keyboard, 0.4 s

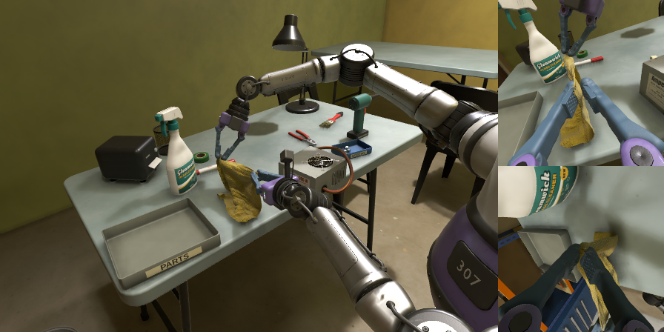R -113 426 852, -43 83 -34, 89 47 1, 2. L -7 426 716, -49 14 86, 87 0 50, 1. Camera 548, -3 48 88, 100 7 0

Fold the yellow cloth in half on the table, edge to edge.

R> d24 f33 w19 i3 q1 l2 x2 L> d25 f33 w19 k2 e2 l1 x1
